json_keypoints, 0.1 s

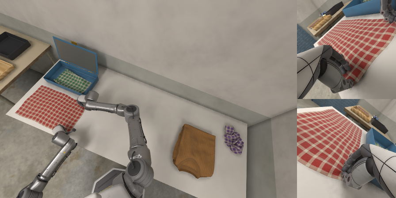R 782 -181 815, -1 6 -100, 85 53 2, 2, tips 18 47 129, 24 63 133, 6 67 133, -11 68 131. L 651 32 817, 3 -4 -100, -98 -20 -2, 22, tips 15 -31 134, 25 -69 135, 6 -70 135, -11 -70 132. Base. Camera 123 -185 1982, 30 -38 -87, -60 -79 14
{"right": {"points": [783.9, -188.0, 934.8, 773.1, -186.6, 814.7, 791.9, -175.0, 815.2], "thumb": [18.3, 46.6, 129.4], "index": [23.8, 62.5, 132.8], "middle": [6.2, 67.3, 133.4], "ring": [-11.2, 67.6, 131.4]}, "left": {"points": [647.1, 37.4, 936.5, 629.9, 27.8, 816.2, 671.3, 36.2, 817.0], "thumb": [15.4, -31.4, 133.8], "index": [24.8, -69.4, 135.3], "middle": [6.3, -70.2, 135.0], "ring": [-11.2, -69.6, 131.7]}, "base": [0.0, 0.0, 0.000]}

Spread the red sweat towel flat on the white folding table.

{"right": {"points": [785.8, -187.3, 934.4, 775.9, -185.4, 814.4, 792.9, -174.9, 814.8], "thumb": [17.3, 50.6, 128.4], "index": [23.8, 59.2, 131.9], "middle": [6.2, 64.1, 132.7], "ring": [-11.2, 64.4, 131.4]}, "left": {"points": [648.4, 38.0, 935.4, 634.2, 29.0, 815.2, 670.1, 36.4, 816.0], "thumb": [15.4, -34.4, 133.8], "index": [24.8, -67.1, 135.3], "middle": [6.3, -66.2, 135.0], "ring": [-11.3, -67.4, 131.7]}, "base": [-0.1, -0.1, 0.000]}
